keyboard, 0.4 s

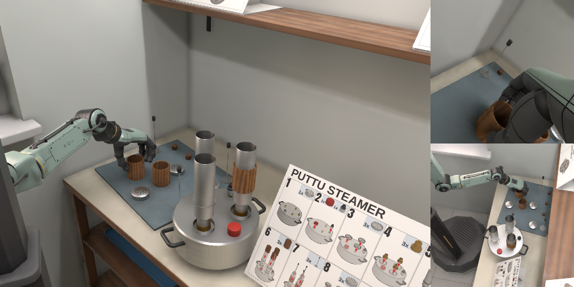R -252 681 1074, 9 99 11, 62 -14 77, 54, tips 20 20 149, 27 94 150, 5 93 150, -16 94 146. Base. Camera 752, 2 49 87, 100 -3 0

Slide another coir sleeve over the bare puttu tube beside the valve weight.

> r1 x17 thumb 1 18 -4 index 0 -9 -1 middle 0 -3 -1 ring 0 -4 0
